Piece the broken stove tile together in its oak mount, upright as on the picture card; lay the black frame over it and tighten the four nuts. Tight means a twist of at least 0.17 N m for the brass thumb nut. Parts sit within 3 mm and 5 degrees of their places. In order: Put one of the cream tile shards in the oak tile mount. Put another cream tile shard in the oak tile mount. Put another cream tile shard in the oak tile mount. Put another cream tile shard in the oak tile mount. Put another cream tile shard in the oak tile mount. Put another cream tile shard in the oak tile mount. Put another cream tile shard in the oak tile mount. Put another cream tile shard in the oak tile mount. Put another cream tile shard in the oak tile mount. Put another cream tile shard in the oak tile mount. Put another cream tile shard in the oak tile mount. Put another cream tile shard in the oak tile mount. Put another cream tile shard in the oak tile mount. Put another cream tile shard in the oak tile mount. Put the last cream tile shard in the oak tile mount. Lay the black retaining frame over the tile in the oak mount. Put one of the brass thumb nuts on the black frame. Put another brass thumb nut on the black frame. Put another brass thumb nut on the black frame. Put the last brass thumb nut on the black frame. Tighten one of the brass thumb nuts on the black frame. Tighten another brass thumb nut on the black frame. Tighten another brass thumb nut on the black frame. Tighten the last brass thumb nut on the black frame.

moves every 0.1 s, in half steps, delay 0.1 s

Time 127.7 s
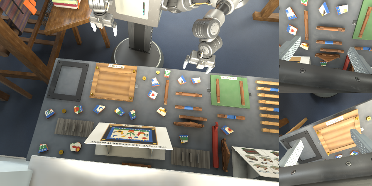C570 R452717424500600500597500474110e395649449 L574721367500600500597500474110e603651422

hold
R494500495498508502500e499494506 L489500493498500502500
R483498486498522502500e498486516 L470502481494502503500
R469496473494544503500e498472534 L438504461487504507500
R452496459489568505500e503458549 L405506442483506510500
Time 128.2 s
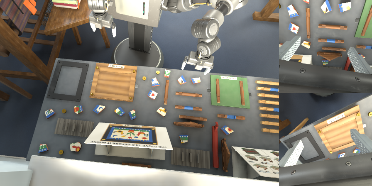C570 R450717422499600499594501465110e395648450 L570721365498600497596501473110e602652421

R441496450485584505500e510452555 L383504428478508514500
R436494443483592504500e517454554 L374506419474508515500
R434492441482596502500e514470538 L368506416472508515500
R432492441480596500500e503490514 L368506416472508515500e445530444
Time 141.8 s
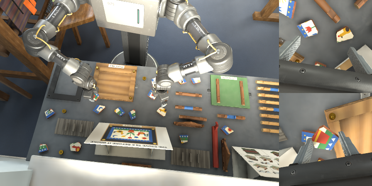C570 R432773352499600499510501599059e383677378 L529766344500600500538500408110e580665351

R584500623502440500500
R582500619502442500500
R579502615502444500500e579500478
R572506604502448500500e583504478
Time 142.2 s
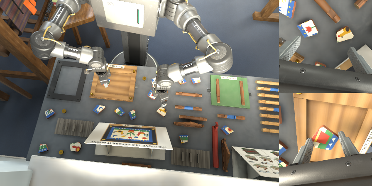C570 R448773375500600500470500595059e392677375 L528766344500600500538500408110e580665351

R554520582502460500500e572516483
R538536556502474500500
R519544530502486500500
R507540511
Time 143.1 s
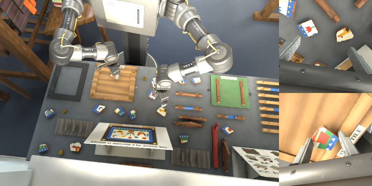C570 R458782391499600501446499584059e408686371 L528766344500600500538500408110e580665351

R498500500500502500500
hold
R498502500
R500504500
R500506500
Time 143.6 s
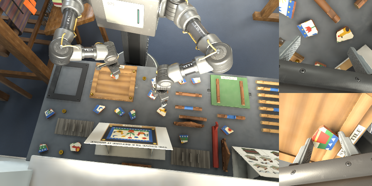C570 R458782391499600501447499585059e408686371 L528766344500600500538500408110e580665351

R500508500
R500510500
R500510502
R500510502
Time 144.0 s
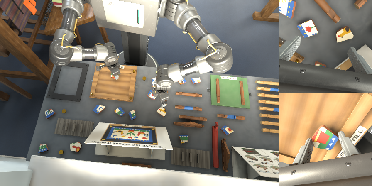C570 R458784390499600501447499585059e408687371 L528766344500600500538500408110e580665351

R500510502
R500508502
R500506504
R500506502
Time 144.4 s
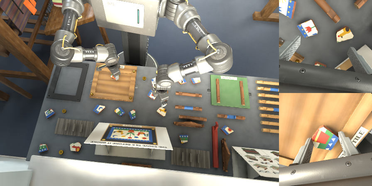C570 R458786391499600501447499585059e408689371 L528766344500600500538500408110e580665351

R500506502500500500514
R500502500500500500507
hold
hold
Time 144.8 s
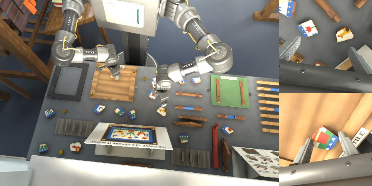C570 R458787391499600501447499585059e408690371 L528766344500600500538500408110e580665351

R500500500
hold
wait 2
R500480500 L514500518500502500500
R501458492500500500503 L532500538500504500500
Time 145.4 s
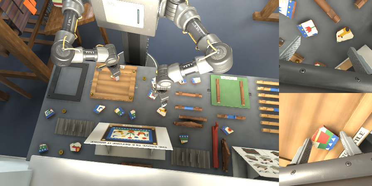C570 R458787391499600501447499585066e408690371 L529766344500600500538500408110e580665351

R508442461500498500500 L554498560500506500500
R516444425500494500500 L563498571500508500500
R521464390500492500500 L554500562
R522486370500490500500e510474499 L538500544500504500500
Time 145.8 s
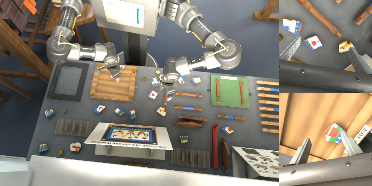C570 R460777381499600501445499584069e407682371 L539766355500600500534500406110e590666355

R523498360500490498500 L520500522
R525500358498490498500 L507500507502502500500
R527500358498490500500
R526502362498492500500
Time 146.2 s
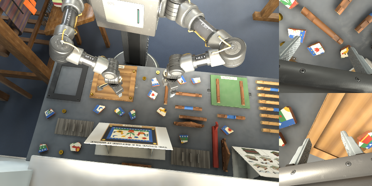C570 R464776354500600501440499580069e412679371 L543766359500600500533500405110e596667358

R523504376498492500500
R519508397498492500500
R511518433
R505526468
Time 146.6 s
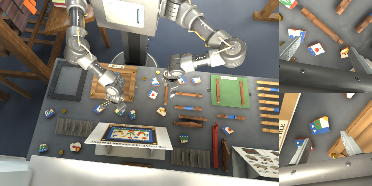C570 R469777331500600501435499576069e428681371 L543766359500600501533501405110e596667358

R501522492
R500510498
R500502500498500500500
hold
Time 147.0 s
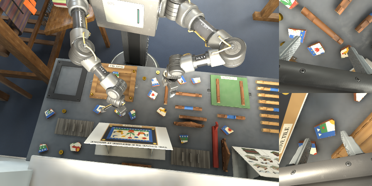C570 R469780328500600501435499576069e432685371 L543766359500600501532501405110e596667358

R500500500
R498506500
R498518500
R498534500
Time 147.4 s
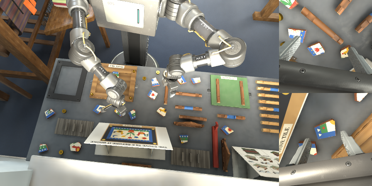C570 R469781328500600500435500576069e432685371 L543766359500600501533501405110e596667358

R498546500
R498548498
R498538500498498500500
R500522500
